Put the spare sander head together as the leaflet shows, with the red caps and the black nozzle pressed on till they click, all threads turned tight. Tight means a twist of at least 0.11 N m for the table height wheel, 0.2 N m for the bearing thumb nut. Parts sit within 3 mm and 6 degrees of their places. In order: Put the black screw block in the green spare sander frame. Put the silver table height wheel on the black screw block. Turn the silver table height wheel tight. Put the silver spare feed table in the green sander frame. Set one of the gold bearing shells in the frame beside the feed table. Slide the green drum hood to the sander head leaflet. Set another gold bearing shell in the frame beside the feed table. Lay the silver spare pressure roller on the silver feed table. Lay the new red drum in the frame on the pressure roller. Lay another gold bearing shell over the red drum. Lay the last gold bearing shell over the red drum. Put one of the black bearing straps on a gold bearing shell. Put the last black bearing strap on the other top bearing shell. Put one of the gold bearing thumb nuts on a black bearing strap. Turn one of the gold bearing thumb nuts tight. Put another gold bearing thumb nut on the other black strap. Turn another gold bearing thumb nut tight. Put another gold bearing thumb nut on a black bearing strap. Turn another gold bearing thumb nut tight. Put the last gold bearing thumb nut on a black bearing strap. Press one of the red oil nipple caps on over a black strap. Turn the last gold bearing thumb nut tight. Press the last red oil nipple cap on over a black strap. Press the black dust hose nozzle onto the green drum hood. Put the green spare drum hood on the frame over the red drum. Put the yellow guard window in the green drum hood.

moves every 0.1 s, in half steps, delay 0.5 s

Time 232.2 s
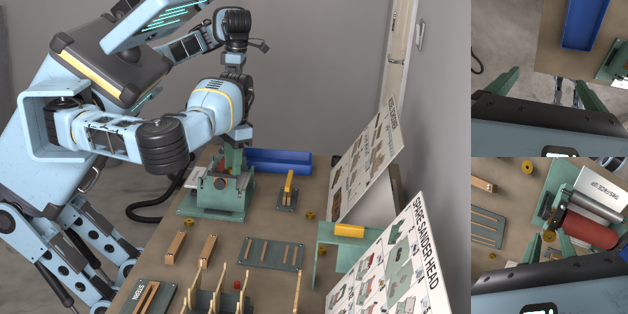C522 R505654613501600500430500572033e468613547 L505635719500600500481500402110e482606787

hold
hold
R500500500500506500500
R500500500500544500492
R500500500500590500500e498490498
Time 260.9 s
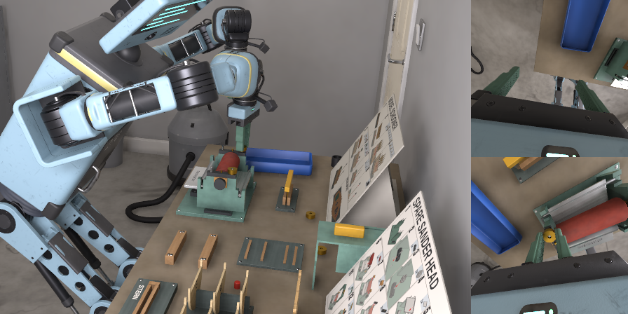C522 R511653651499600502438501421022e479588581 L505635719500600500481500402110e482606787

hold
hold
R498502498500500502515
R498502498500500502510
hold
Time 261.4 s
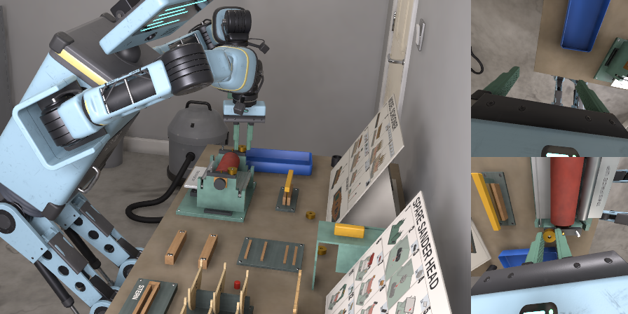C522 R511653651500600502401500511022e477581584 L505635719500600500481500402110e482606787

hold
R500500502498496500500
R500500502500460500500
R500500500502412500500e509522489
R502500498502388500500
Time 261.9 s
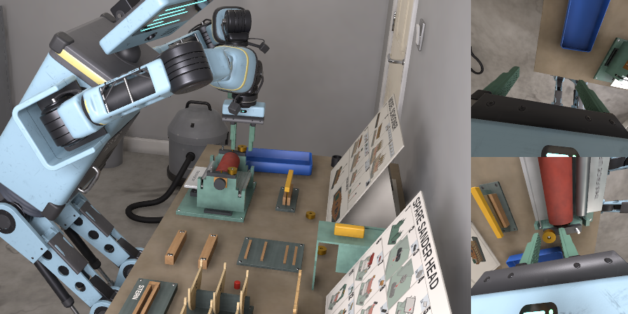C522 R511654651499600502401499512032e477582584 L505635719500600500481500402110e482606787

R500500500500382498500
R500500502500382498500e511530491
R500500500502382500500e510526493
R500500500502382500500
R500500500500380498500e508524495
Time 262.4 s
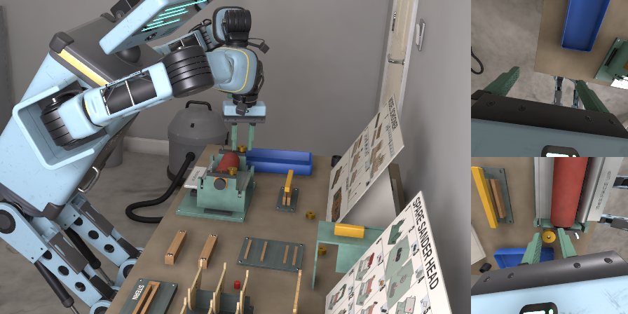C522 R511654651499600502405499469032e479586582 L505635719500600500481500402110e482606787

R500500500500380498500
R500500500500382500500e506520496
R500500500500382500500
R500498500502382500500
R500502500502382500500e506520500
